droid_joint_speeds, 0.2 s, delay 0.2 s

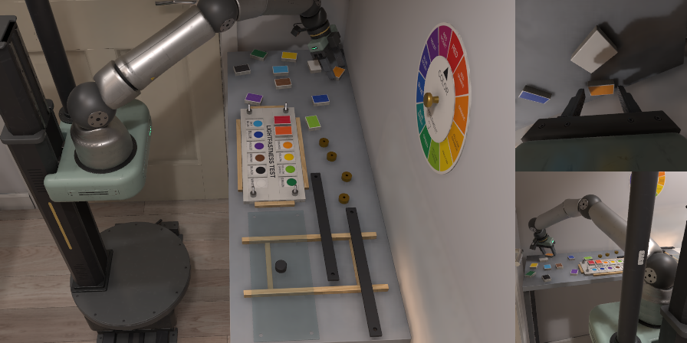R joints -24 60 22 59 -55 61 -88, 699 322 25, 42 -26 -87, 53 85 0, 61. Torso joints 456. Base. Camera 406 -1027 1103, 3 66 -75, 100 -4 0

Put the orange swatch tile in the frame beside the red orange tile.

[0.00, 0.00, 0.00, 0.00, 0.00, 0.00, 0.00, 0.45, 0.000, 0.000, 0.000, 0.00]
